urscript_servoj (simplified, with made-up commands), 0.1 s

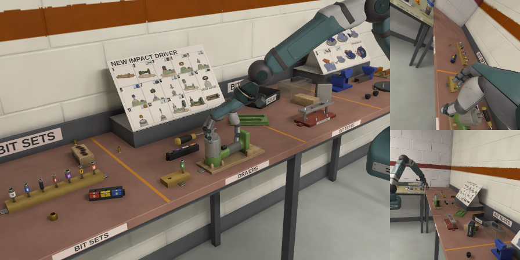R joints -40 25 101 16 0, 510 397 190, 0 0 -100, 77 64 0, 64, tips 15 7 125, 21 86 126, 4 87 125. Torso joints 755. Base. Camera -165 1241 690, 63 -67 -40, -74 -67 -4
servoj([-0.6979, 0.4438, 1.7689, 0.2811, 0.0010])
rq_move(85)
set_thumb([0.015, 0.007, 0.125])
set_index([0.021, 0.086, 0.126])
set_middle([0.004, 0.087, 0.125])
set_torso([0.755])
set_base([0.000, 0.000, 0.0000])

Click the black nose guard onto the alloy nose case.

rq_move(84)
set_index([0.021, 0.087, 0.126])
set_middle([0.004, 0.086, 0.125])
set_base([0.000, 0.000, -0.0153])
